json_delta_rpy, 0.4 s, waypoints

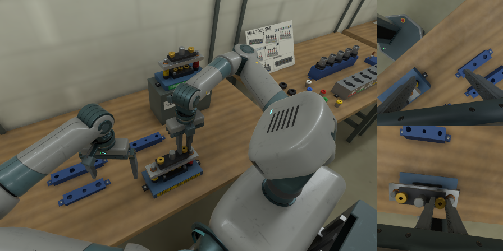R 421 -82 157, 0 0 -100, -24 -97 0, 27. L 481 180 177, 0 0 -100, 67 74 0, 128. Base. Camera 29 303 862, 48 -49 -72, -68 -73 5

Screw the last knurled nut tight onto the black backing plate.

{"right": {"position": {"x": -0.2, "y": 0.1, "z": -4.2}, "rotation": {"roll": 0.0, "pitch": -0.1, "yaw": -5.8}, "grip": 0.00}, "left": {"position": {"x": -0.1, "y": 0.1, "z": 0.1}, "rotation": {"roll": 0.1, "pitch": 0.0, "yaw": 0.0}}}
